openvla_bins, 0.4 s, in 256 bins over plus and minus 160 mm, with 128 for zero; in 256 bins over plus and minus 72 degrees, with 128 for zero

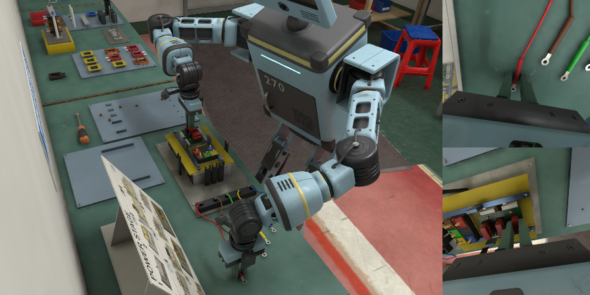R -114 -83 1428, -4 79 61, -43 -56 71, 12. L 49 334 1056, -4 80 60, 89 -25 38, 17. Base. Camera 911, 3 -79 -61

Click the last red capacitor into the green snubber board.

128 128 127 128 128 128 50 128 128 128 128 128 128 1 128 128 128
